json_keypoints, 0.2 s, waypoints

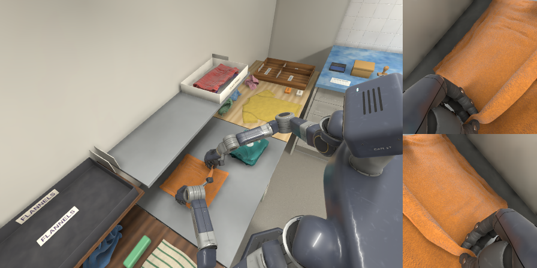R 552 -119 33, -8 -2 -100, 96 26 -8, 1, tips 17 42 123, 21 59 125, 5 58 125, -13 53 122, -27 55 109. L 553 114 33, -8 2 -100, -96 26 8, 2, tips 16 -42 122, 21 -59 124, 4 -59 124, -13 -55 122, -28 -58 110. Base. Camera 186 433 978, 43 -56 -71, -84 -54 -8
{"right": {"points": [561.1, -117.1, 152.5, 541.6, -121.9, 33.8, 561.6, -116.5, 32.1], "thumb": [16.8, 42.4, 122.6], "index": [21.2, 58.5, 125.2], "middle": [4.5, 57.8, 124.8], "ring": [-12.7, 52.6, 121.7], "little": [-27.2, 55.3, 109.5]}, "left": {"points": [562.2, 111.2, 152.4, 542.1, 117.0, 33.8, 563.0, 111.3, 31.9], "thumb": [16.0, -42.2, 121.8], "index": [20.6, -59.4, 124.5], "middle": [3.8, -58.5, 124.1], "ring": [-12.6, -55.1, 121.6], "little": [-28.0, -57.9, 109.5]}, "base": [0.0, 0.0, 0.000]}

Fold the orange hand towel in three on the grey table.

{"right": {"points": [563.2, -117.6, 148.7, 544.0, -122.4, 29.9, 563.2, -117.2, 28.2], "thumb": [16.3, 45.9, 121.1], "index": [20.7, 53.5, 123.7], "middle": [4.5, 56.8, 124.3], "ring": [-12.7, 57.1, 121.7], "little": [-28.2, 58.8, 109.4]}, "left": {"points": [564.5, 112.0, 149.5, 545.3, 117.6, 30.8, 564.5, 112.3, 29.1], "thumb": [16.5, -48.7, 119.8], "index": [20.6, -52.9, 123.0], "middle": [4.0, -56.4, 123.1], "ring": [-12.6, -56.0, 121.6], "little": [-27.9, -57.9, 109.5]}, "base": [0.1, 0.0, 0.000]}
